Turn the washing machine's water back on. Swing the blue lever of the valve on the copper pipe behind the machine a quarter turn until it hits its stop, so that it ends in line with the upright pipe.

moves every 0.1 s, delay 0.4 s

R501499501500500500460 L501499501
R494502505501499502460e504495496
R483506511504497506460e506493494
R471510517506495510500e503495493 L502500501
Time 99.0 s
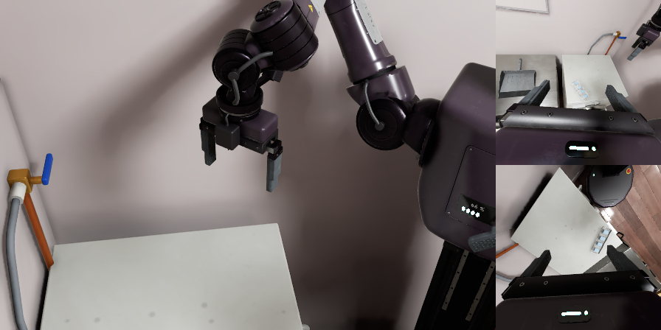C541 R498659423500600500584500446110e535593489 L565630344420558513509491599110e684629325

R459513523508494513460
R453514526509493514460
R452514527508493513473
R452513528508494513500
R452513528508494513500
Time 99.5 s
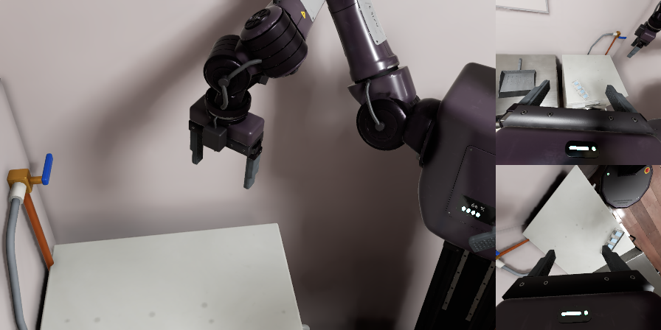C541 R488663429489599507586513451084e537591488 L565630344420558513509490599110e684629325

R453513527508494513500
R453513526508494513500e481514504
R452513525507494512500e478518507
R452514526507494512500e482514503
R453514526508494513500e482517505
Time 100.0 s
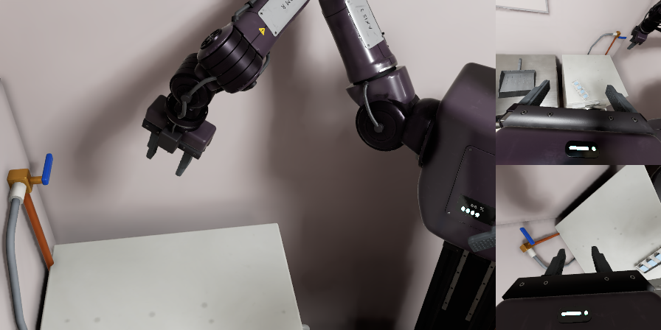C541 R461671444465592520585540466050e534592486 L565630344420558513509490599110e684629325

R454515524508493513500e480521506
R453516522508493513500
R453516522508494514500
R457516520508494513500
R461516517507494512500
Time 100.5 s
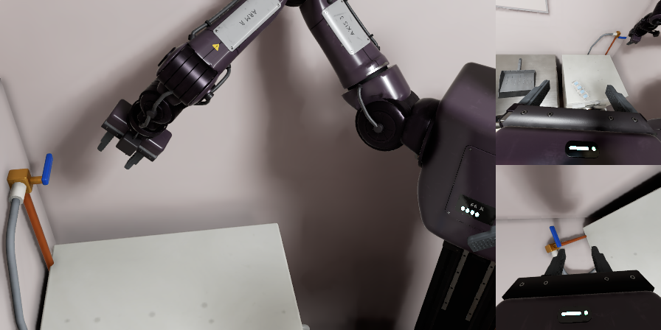C541 R432680460441576528576564486050e522602490 L565630344420558513509491599110e684629325

R469513513506494511500
R478510509505496508500
R488505505503498505500
R496501502
R501499500500499501500
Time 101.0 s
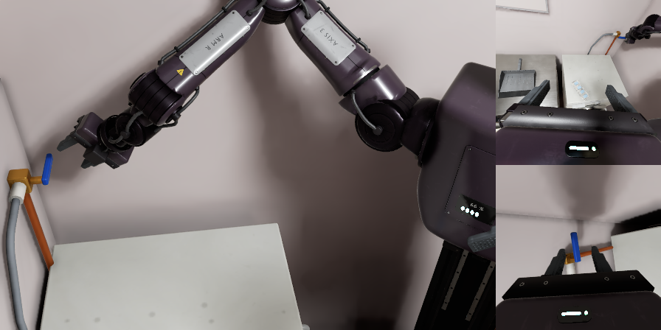C541 R410689470425559531562578502050e515609489 L565630344420558513509490599110e684629325

R502499500
hold
hold
hold
R502498500
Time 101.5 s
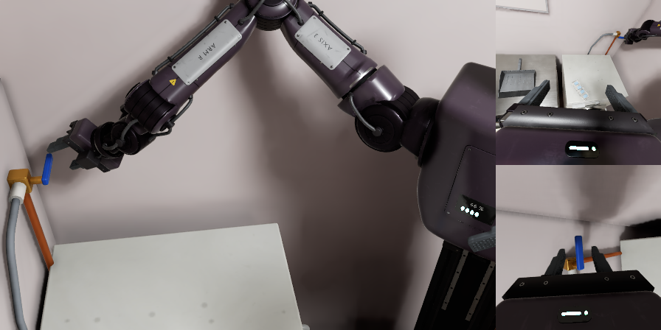C541 R405691472420552530557582508050e512612489 L565630344420558513509490599110e684629325

R503498500
hold
hold
R502498501
hold
R499500501
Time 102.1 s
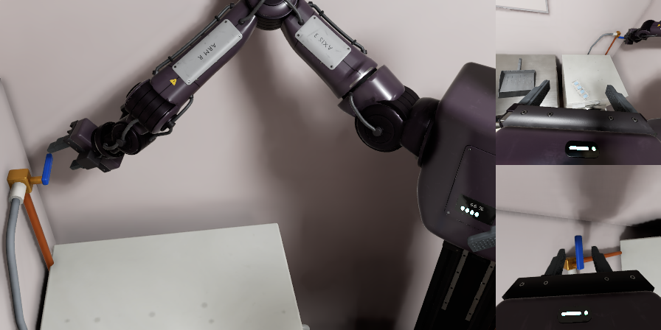C541 R405691472420553530557582508050e513612489 L565630344420558513509490599110e684629325

R490506504
R481513508e486516494
R476516510500501500500e484519493
R477514509
R484510506
R491505505
R498500503
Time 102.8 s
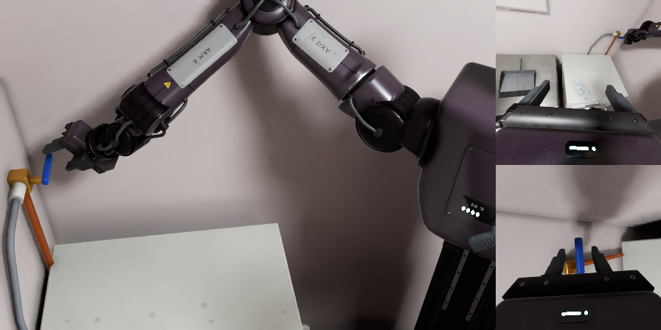C541 R401694474420553530557582508050e510615488 L565630344420558513509491599110e684629325

hold
R502499500
hold
R501499501500500500460
R501499501500500500460
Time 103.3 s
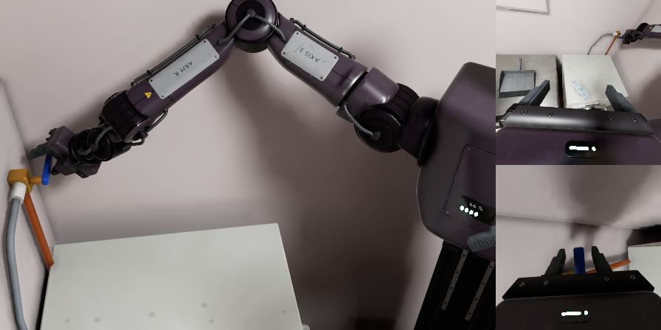C541 R392699478421553531557582507050e505622487 L565630344420558513509491599110e684629325

R502498501500500501460
hold
R502498500500500500464
hold
R501497500501500500500
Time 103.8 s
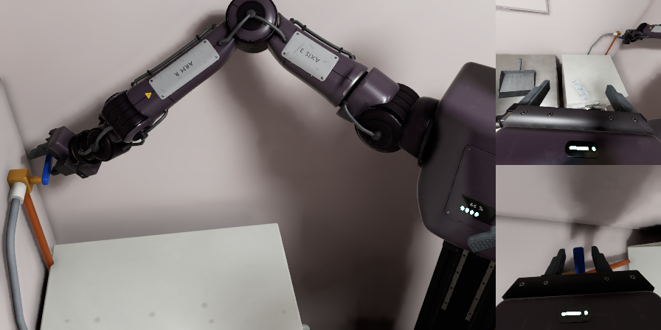C541 R392700478421553531557582507050e505622487 L565630344420558513509490599110e684629325

R501495501505500501500
R501492501510500502500
R501489501515500502500
R501487500518500503500
R501486500519500503500
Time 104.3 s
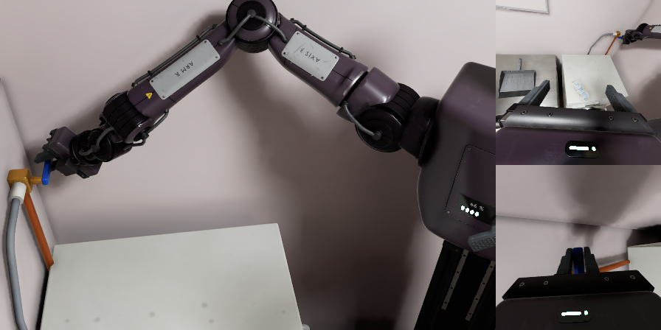C541 R392700478421552531557582508021e505622487 L565630344420558513509491599110e684629325

R502486499520500503500
R502486498520500503500e492505483
R502486497520500503500
R502487497520499503500
R502487496519499503500
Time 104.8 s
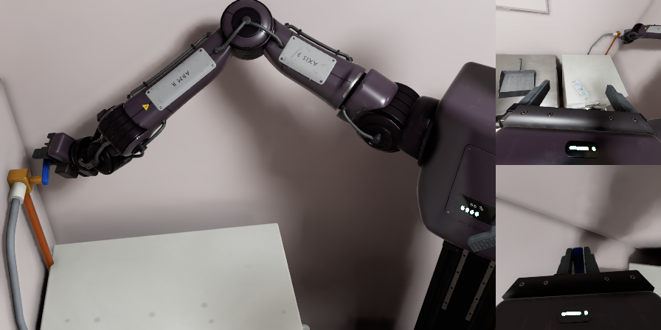C541 R392695478419539544554579530021e502624482 L565630344420558513509491599110e684629325

R502487495520499503500
R502487495520499503500
R502488494520499503500
R502489493520499503500
R502489493519499503500
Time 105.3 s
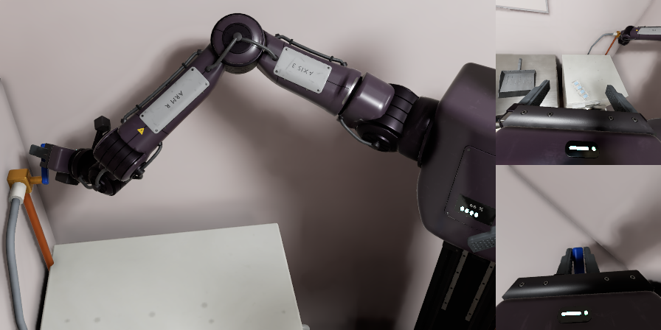C541 R392689476418517555551565556021e498627474 L565630344420558513509490599110e684629325

R502490493519499503500
R502490492520499503500
R503491491520499503500e495515488
R503491491520499503500e495516496
R503492491520499503500e497514499
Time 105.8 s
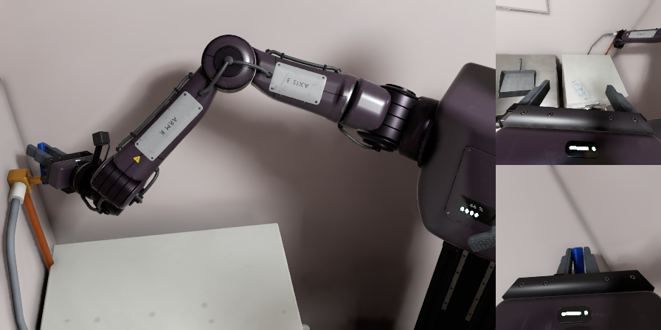C541 R393684472418493556549543576021e494632466 L565630344420558513509490599110e684629325

R503493491520499503500e497512497
R502493491520499503500e498508498
R502494492518499503500e499504501
R502495494514500502500e500502499
R502496497508500501500
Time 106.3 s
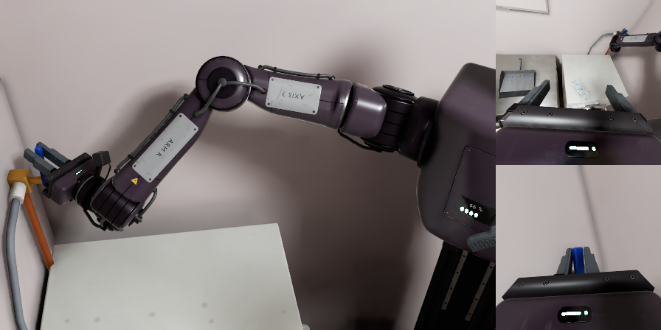C541 R394681467418470550547515587021e492640463 L565630344420558513509491599110e684629325

R502496497505500500500
hold
R502496498
R502496498503500500538
L502500500
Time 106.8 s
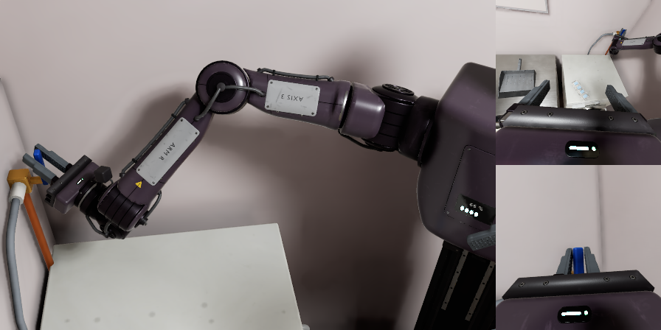C541 R394680464420456540547496588022e492643464 L565630345420558513509491599110e684629325

hold
hold
hold
R502500502
L501498502
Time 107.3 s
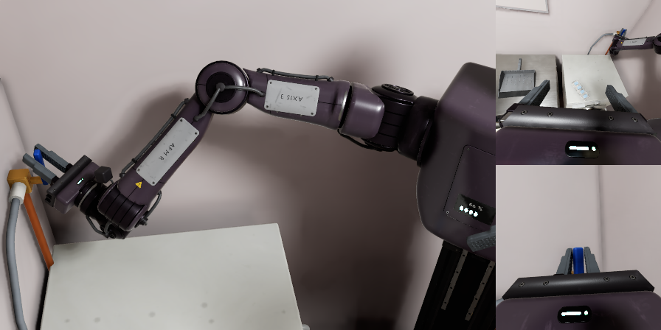C541 R394680464420455540546496588024e492643464 L565630344420558513509491599110e684630325

R501499502
R503499500500500499500
R511503496499500496500
R520507493497500493500e504494520 L503500500
R526507492495500490500e506493529
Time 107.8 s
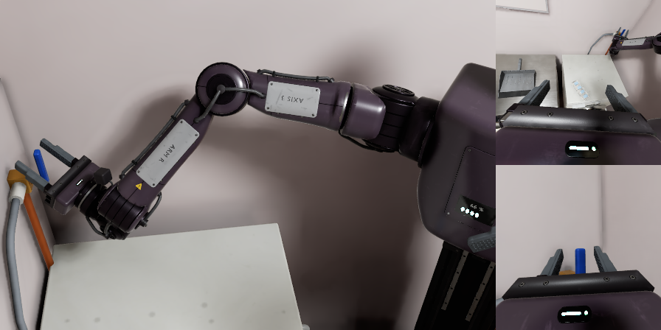C541 R394680463420455539547493588060e492643464 L565630344420558513509490599110e684629325

R529505492494500488500
R527499493494500487500
R524494494495500487500
R519491496496500490500
R513491499497501494500
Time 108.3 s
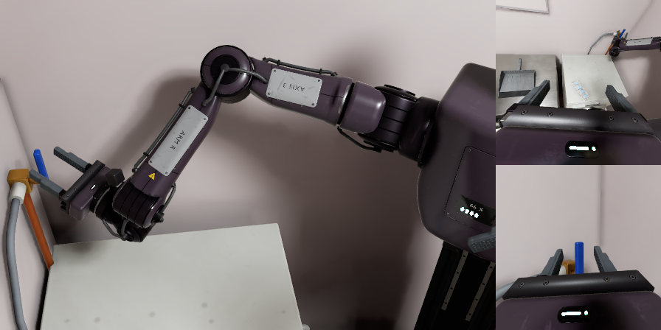C541 R402683459415468541546493589060e494640472 L565630344420558513509490599110e684629325

R507494501498501497500
Re503499503
hold
hold
R502498501
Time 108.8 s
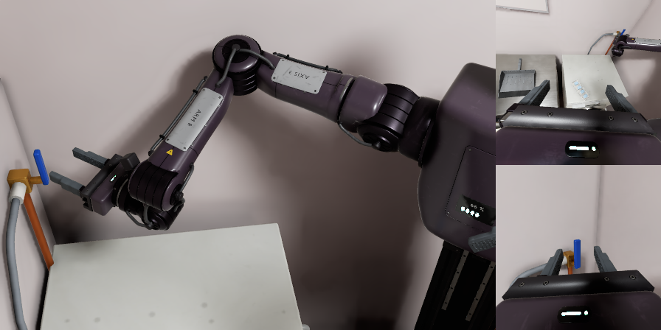C541 R412681456411488543544492589060e498643485 L565630344420558513509490599110e684629325

hold
hold
hold
hold
hold
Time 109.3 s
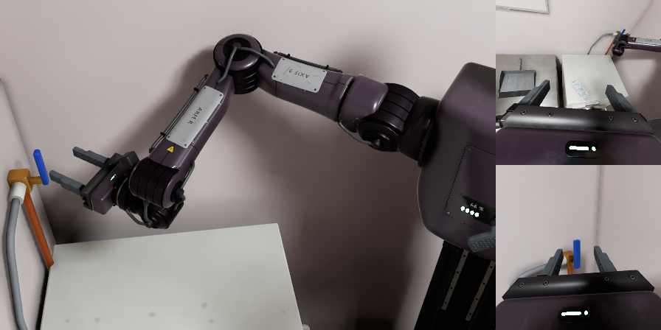C541 R412681456411488543544492589060e498643486 L565630344420558513509490599110e684629325

hold
hold
hold
hold
hold
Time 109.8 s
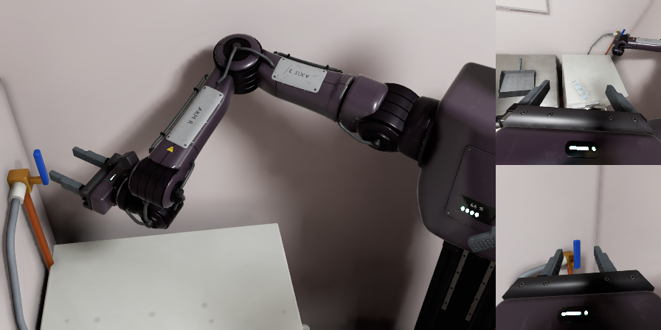C541 R412681456411488543544492589060e498643486 L565630344420558513509490599110e684629325

done
